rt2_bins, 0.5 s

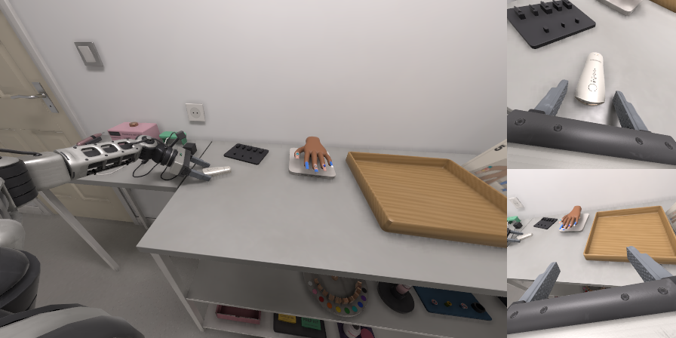R 379 -301 241, 76 50 -42, 55 -84 0, 110. L 507 422 15, 53 -62 -58, -76 -65 0, 74. Base. Head 26 35. Camera 119 38 382, 74 36 -57, 44 -90 0

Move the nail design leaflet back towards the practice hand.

0 128 128 128 128 128 128 0 111 131 193 123 126 128 6 128 128 128 128 128
